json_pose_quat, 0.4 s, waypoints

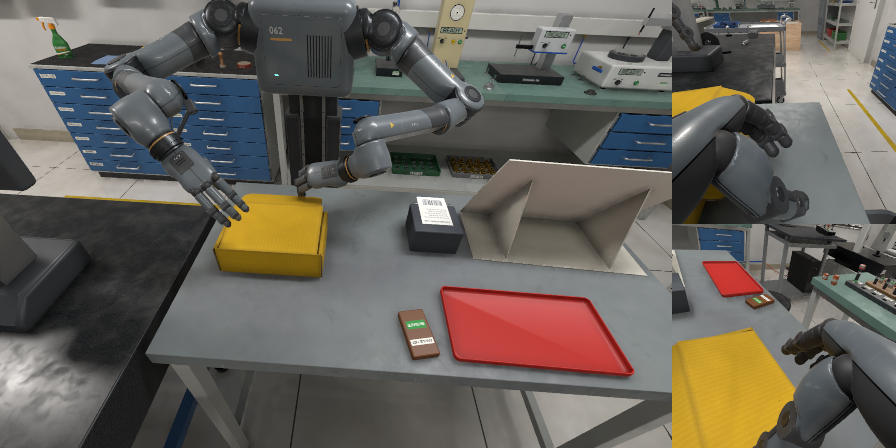R 548 -106 171, -26 34 -90, 76 65 3, 96, tips 17 -13 122, 29 106 124, 6 107 125, -18 107 121. L 348 60 89, -55 -23 -80, -27 96 -9, 50, tips 17 -13 123, 27 -79 125, 6 -80 125, -16 -83 122. Base. Camera 1075 155 584, -75 -3 -66, -7 100 3
{"right": {"position": [0.548, -0.106, 0.171], "rotation": [0.195, -0.404, -0.887, -0.105], "gripper": 0.096, "thumb": [0.017, -0.013, 0.122], "index": [0.029, 0.106, 0.124], "middle": [0.006, 0.107, 0.125], "ring": [-0.018, 0.107, 0.121]}, "left": {"position": [0.348, 0.060, 0.089], "rotation": [0.304, 0.115, -0.942, 0.085], "gripper": 0.050, "thumb": [0.017, -0.013, 0.123], "index": [0.027, -0.079, 0.125], "middle": [0.006, -0.080, 0.125], "ring": [-0.016, -0.083, 0.122]}, "base": [0.000, 0.000, 0.000]}

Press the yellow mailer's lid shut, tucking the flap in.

{"right": {"position": [0.568, -0.084, 0.161], "rotation": [0.229, -0.476, -0.849, 0.010], "ring": [-0.018, 0.108, 0.121]}, "left": {"position": [0.342, 0.038, 0.123], "rotation": [0.275, 0.080, -0.958, 0.030], "gripper": 0.051, "thumb": [0.017, -0.013, 0.124], "index": [0.026, -0.080, 0.125], "ring": [-0.016, -0.080, 0.122]}, "base": [0.000, 0.000, 0.001]}
